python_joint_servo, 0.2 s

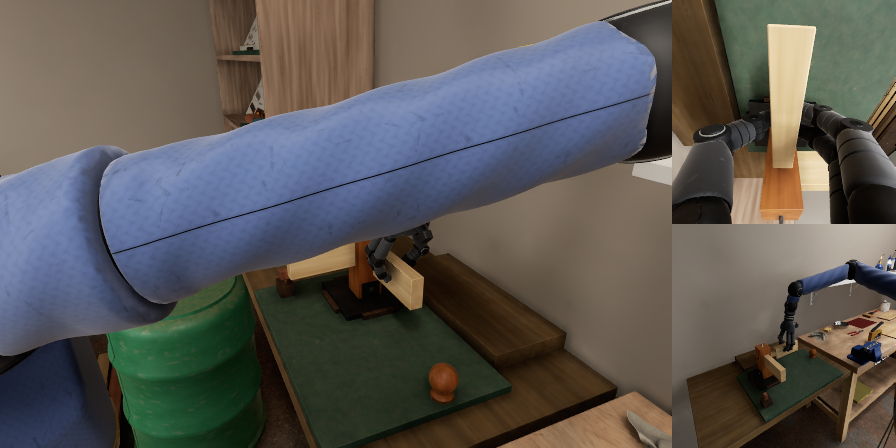R joints 109 38 -110 108 -63 12 3, 764 -114 153, 7 24 -97, -93 37 3, 24, tips 0 -23 176, 15 23 178, -15 24 178. Torso joints 720. Base. Camera 104 -658 606, 62 69 -38, 74 -68 -2
arm.servo_j([1.894, 0.670, -1.912, 1.887, -1.107, 0.212, 0.053])
arm.gripper.move(0.024)
arm.move_thumb(0.000, -0.023, 0.176)
arm.move_index(0.015, 0.023, 0.178)
arm.move_middle(-0.015, 0.024, 0.178)
torso.move(0.720)
base.move(0.000, 0.000, 0.000)

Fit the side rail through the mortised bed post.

arm.servo_j([1.892, 0.661, -1.908, 1.881, -1.108, 0.211, 0.060])
arm.gripper.move(0.009)
arm.move_thumb(0.000, -0.002, 0.167)
arm.move_index(0.015, 0.004, 0.171)
arm.move_middle(-0.015, 0.007, 0.172)
